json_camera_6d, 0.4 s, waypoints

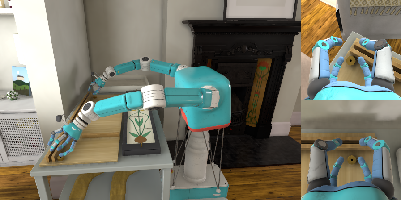R -463 -76 1531, -72 67 18, 42 21 88, 53, tips 0 -33 123, 33 0 123, 0 33 123, -33 0 123. L -398 205 813, -65 73 -21, -76 -65 9, 53, tips 0 33 123, 33 0 123, 0 -33 124, -33 0 123. Base. Camera 562, 0 -93 -36
{"right": {"position": [-0.463, -0.076, 1.531], "rotation": [-0.554, -0.710, 0.433, 0.416, 0.215, 0.884], "gripper": 0.053, "thumb": [0.000, -0.033, 0.123], "index": [0.033, 0.000, 0.123], "middle": [0.000, 0.033, 0.123], "ring": [-0.033, 0.000, 0.123]}, "left": {"position": [-0.398, 0.205, 0.813], "rotation": [0.067, -0.221, -0.973, -0.757, -0.646, 0.095], "gripper": 0.053, "thumb": [0.000, 0.033, 0.123], "index": [0.033, 0.000, 0.123], "middle": [0.000, -0.033, 0.124], "ring": [-0.033, 0.000, 0.123]}, "base": [0.000, 0.000, 0.000]}

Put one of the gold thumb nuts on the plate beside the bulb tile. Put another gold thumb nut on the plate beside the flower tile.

{"right": {"position": [-0.460, -0.048, 1.545], "rotation": [-0.559, -0.707, 0.432, 0.420, 0.208, 0.883], "gripper": 0.053, "thumb": [0.000, -0.033, 0.123], "index": [0.034, 0.000, 0.124], "middle": [0.000, 0.033, 0.123], "ring": [-0.034, 0.000, 0.123]}, "left": {"position": [-0.397, 0.234, 0.824], "rotation": [0.068, -0.221, -0.973, -0.757, -0.647, 0.095], "gripper": 0.053, "thumb": [0.000, 0.033, 0.123], "index": [0.033, 0.000, 0.123], "middle": [0.000, -0.033, 0.124], "ring": [-0.033, 0.000, 0.123]}, "base": [0.000, 0.000, 0.001]}
